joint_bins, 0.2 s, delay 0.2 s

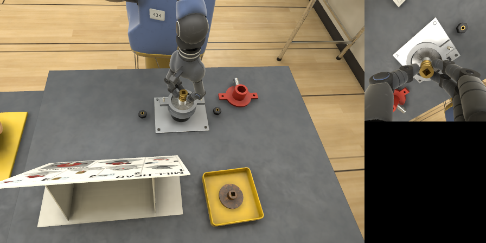R joints 137 16 -109 118 -63 36 -39, 566 62 130, 0 1 -100, -59 -80 -1, 22, tips 0 -23 177, 15 23 178, -15 20 178. Torso joints 455. Base. Camera 1050 8 763, -51 6 -86, 0 100 7

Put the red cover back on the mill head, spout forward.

128 128 128 128 128 128 128 59 128 128 128 128 127 128 128 128 128 128 128 128 128
